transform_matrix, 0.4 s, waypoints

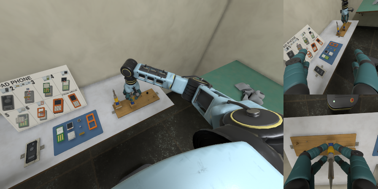R 509 -183 145, 0 -1 -100, 4 100 -1, 12, tips 19 -14 131, 19 14 131, -19 16 132, -19 -16 132. L 321 366 367, 56 -62 -55, -82 -50 -27, 112, tips 19 66 131, 19 -66 131, -19 -66 131, -19 66 131. Base. Head -28 52. Camera 118 -35 703, 54 -29 -79, -48 -88 0
right matrix: -0.999 0.043 -0.002 0.509 0.043 0.999 -0.005 -0.183 0.001 -0.005 -1.000 0.145; gripper: 0.012; thumb: 0.019 -0.014 0.131; index: 0.019 0.014 0.131; middle: -0.019 0.016 0.132; ring: -0.019 -0.016 0.132
left matrix: 0.104 -0.822 0.559 0.321 -0.607 -0.498 -0.619 0.366 0.788 -0.275 -0.551 0.367; gripper: 0.112; thumb: 0.019 0.066 0.131; index: 0.019 -0.066 0.131; middle: -0.019 -0.066 0.131; ring: -0.019 0.066 0.131
base: 0.000 0.000 0.000
head: -0.496 0.912

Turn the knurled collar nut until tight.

right matrix: -0.419 0.908 -0.004 0.519 0.908 0.419 -0.001 -0.168 0.000 -0.004 -1.000 0.145; middle: -0.019 0.011 0.130; ring: -0.019 -0.011 0.130
left matrix: 0.103 -0.822 0.560 0.321 -0.607 -0.498 -0.619 0.366 0.788 -0.276 -0.550 0.367
